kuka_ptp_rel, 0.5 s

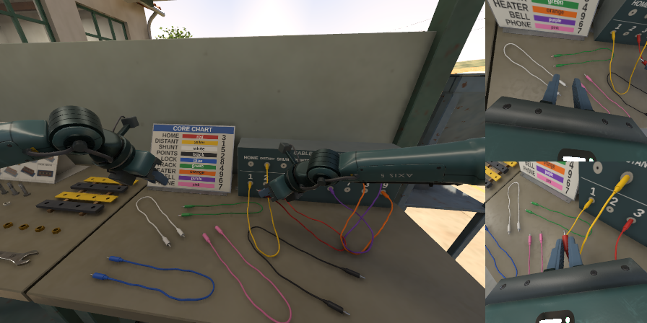R joints 115 30 -119 102 -94 27 30, 551 -6 159, 48 55 -69, 76 -65 1, 10. L joints 131 71 -114 122 -95 67 42, 478 281 227, 60 -11 -79, -18 -98 1, 26. Torso joints 386. Base. Camera 121 11 466, 90 11 -43, 12 -99 0

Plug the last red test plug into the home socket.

R: PTP_REL {A1 -0.89, A2 -19.35, A3 5.05, A4 -13.44, A5 -15.68, A6 26.45, A7 43.62}
R: GRIP(0.5)
